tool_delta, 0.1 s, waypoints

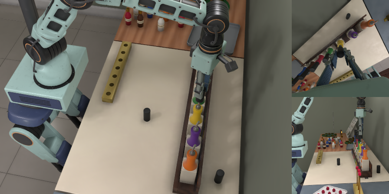R 175 833 713, 0 100 1, -56 1 -83, 25. Base. Camera 1903, 0 77 63, 100 0 0

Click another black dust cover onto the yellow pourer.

R500500511500500500475 B500500500
